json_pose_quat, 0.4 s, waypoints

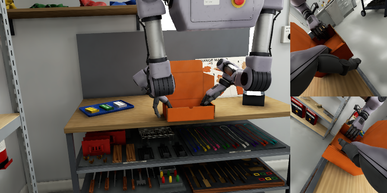R 321 -144 836, 0 -2 -100, 8 100 -2, 0, tips 56 104 74, 24 86 125, 5 88 130, -14 86 122, -40 102 103. L 336 143 821, 1 4 -100, 4 100 4, 39, tips 77 -29 107, 24 -84 125, 5 -84 126, -14 -85 122, -40 -103 103. Base. Camera -854 327 1214, 97 -8 -23, -10 -99 -4
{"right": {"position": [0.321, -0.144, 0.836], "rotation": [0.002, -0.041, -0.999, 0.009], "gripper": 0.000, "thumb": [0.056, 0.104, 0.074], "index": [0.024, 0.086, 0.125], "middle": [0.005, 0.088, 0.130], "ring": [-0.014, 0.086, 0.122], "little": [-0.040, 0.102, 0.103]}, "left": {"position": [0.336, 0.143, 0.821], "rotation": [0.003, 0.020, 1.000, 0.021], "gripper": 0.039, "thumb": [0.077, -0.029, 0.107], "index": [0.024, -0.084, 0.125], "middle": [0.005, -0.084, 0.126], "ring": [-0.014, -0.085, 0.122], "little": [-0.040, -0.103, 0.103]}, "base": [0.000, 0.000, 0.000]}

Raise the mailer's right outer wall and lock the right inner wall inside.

{"right": {"position": [0.318, -0.158, 0.834], "rotation": [0.004, -0.045, -0.999, 0.019], "thumb": [0.055, 0.105, 0.074], "index": [0.023, 0.078, 0.125], "middle": [0.005, 0.075, 0.129], "ring": [-0.013, 0.074, 0.121]}, "left": {"position": [0.337, 0.151, 0.820], "rotation": [0.000, 0.009, 1.000, 0.019], "gripper": 0.024, "thumb": [0.077, -0.030, 0.107], "index": [0.024, -0.077, 0.125], "middle": [0.005, -0.075, 0.124], "ring": [-0.014, -0.084, 0.122], "little": [-0.039, -0.096, 0.106]}}
